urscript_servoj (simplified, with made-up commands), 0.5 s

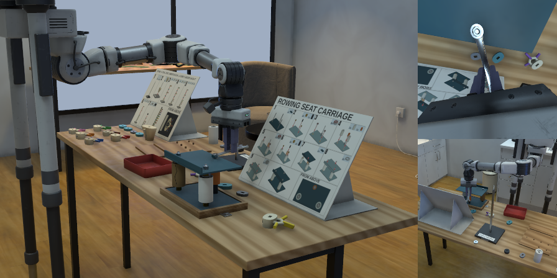R joints -2 98 97 99 84 82 62, 596 -383 138, 1 0 -100, -38 93 0, 13. Torso joints 607. Base. Camera -299 -1731 539, 51 83 -23, 85 -52 0
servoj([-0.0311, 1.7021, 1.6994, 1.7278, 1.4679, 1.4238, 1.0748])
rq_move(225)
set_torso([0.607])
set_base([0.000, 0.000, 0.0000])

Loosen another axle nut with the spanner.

servoj([-0.0660, 1.7169, 1.7053, 1.7866, 1.4535, 1.4197, 0.8251])
rq_move(255)
set_base([0.000, 0.000, -0.0002])
